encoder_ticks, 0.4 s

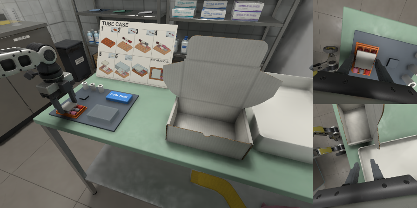R joints 105 47 -76 75 105 -109 -51, 494 -269 266, 1 21 -98, 100 -8 0, 32. L joints 89 66 -96 73 92 -83 93, 476 471 36, 0 0 -100, 100 -7 0, 60. Torso joints 328. Base. Head 13 39. Camera 123 20 411, 75 18 -64, 23 -97 0
3240,2582,1182,2903,3238,808,1468,32,3064,2797,952,2878,3092,1100,3107,60,328,0,0,2048,2201,2497

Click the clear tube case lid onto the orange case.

3240,2581,1181,2902,3238,808,1467,32,3103,2791,981,2953,3088,1033,3188,64,328,0,0,2048,2202,2497
